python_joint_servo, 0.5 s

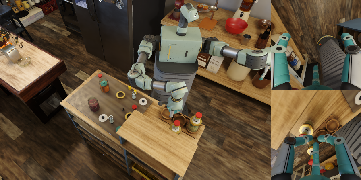R joints 92 16 -75 83 139 -133 -46, 536 -48 243, 0 0 -100, -95 30 0, 16, tips 0 -18 143, 13 7 142, -13 7 142. L joints 115 20 77 114 -82 -101 60, 164 587 281, 0 0 -100, 96 -27 0, 142, tips 0 82 147, 71 -41 147, -71 -41 147. Torso joints 385. Base. Camera 1137 -217 1221, -61 -6 -79, -8 100 -1
right.servo_j([1.601, 0.271, -1.309, 1.444, 2.418, -2.322, -0.807])
right.gripper.move(0.016)
right.move_thumb(0.000, -0.018, 0.143)
right.move_index(0.013, 0.007, 0.142)
right.move_middle(-0.013, 0.007, 0.142)
left.servo_j([2.013, 0.357, 1.342, 1.987, -1.424, -1.766, 1.047])
left.gripper.move(0.142)
left.move_thumb(0.000, 0.082, 0.147)
left.move_index(0.071, -0.041, 0.147)
left.move_middle(-0.071, -0.041, 0.147)
torso.move(0.385)
base.move(0.000, 0.000, 0.000)

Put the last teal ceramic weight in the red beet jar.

right.servo_j([1.573, 0.552, -1.270, 1.510, 2.449, -2.383, -0.999])
right.gripper.move(0.034)
right.move_thumb(0.000, -0.025, 0.146)
right.move_index(0.021, 0.012, 0.146)
right.move_middle(-0.022, 0.012, 0.147)
left.servo_j([2.012, 0.359, 1.343, 1.986, -1.423, -1.765, 1.046])
